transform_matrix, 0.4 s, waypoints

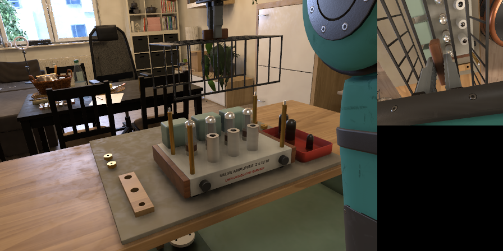R 586 -393 380, 0 0 -100, -93 37 0, 14. Camera 146 177 399, 65 -67 -35, -73 -68 -6
matrix: -0.371 -0.929 0.002 0.586 -0.929 0.371 0.002 -0.393 -0.003 -0.002 -1.000 0.380; gripper: 0.014

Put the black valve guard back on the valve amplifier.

matrix: -0.372 -0.928 -0.001 0.536 -0.928 0.372 0.003 -0.373 -0.002 0.002 -1.000 0.359; gripper: 0.000
